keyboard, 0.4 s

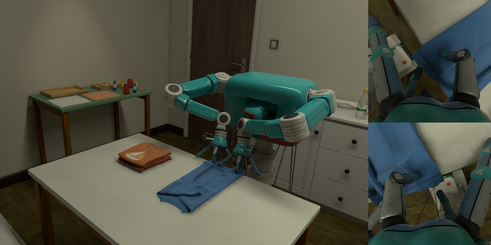R 174 654 1297, -16 91 -37, 36 41 84, 46, tips 0 -30 123, 97 0 108, 0 29 123, -96 0 109. L 270 653 1206, -17 91 -37, -37 -41 -83, 45, tips 0 29 123, 93 0 111, 0 -29 123, -95 0 110. Base. Camera 655, 1 33 94, 100 -3 0

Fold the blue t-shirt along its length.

R> a1 r1 s2 x22 thumb 0 8 -1 index -1 0 1 middle 0 -8 -1 L> a2 r2 s2 x22 thumb 0 -10 -2 index 0 0 1 middle 0 11 -3
